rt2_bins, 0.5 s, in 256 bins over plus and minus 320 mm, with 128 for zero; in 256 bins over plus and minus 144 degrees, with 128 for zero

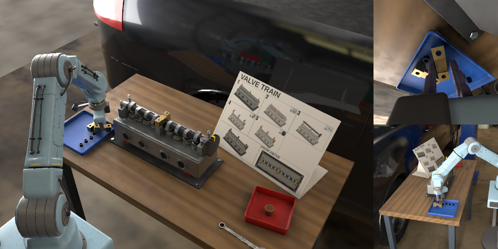R 550 304 42, 1 0 -100, -67 -74 0, 25. Base. Camera -224 -666 1030, 63 44 -64, 57 -82 0

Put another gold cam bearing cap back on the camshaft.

0 128 128 128 128 128 128 254 128 128 128
